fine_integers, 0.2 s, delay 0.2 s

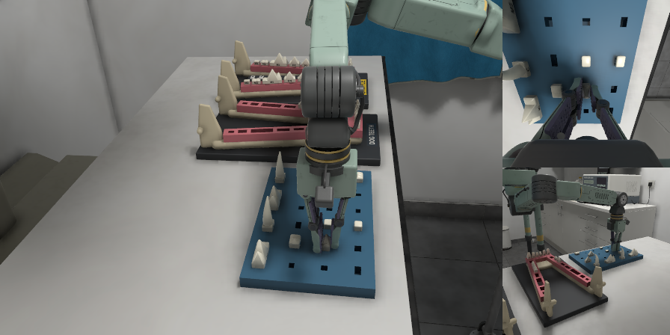R 604 357 40, 0 0 -100, -100 4 0, 13. Camera 599 960 538, 16 -84 -52, -99 -15 -7
60407,35742,4018,21737,-22671,6,1260

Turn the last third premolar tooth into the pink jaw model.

60548,35013,8895,22088,-22344,-1,876
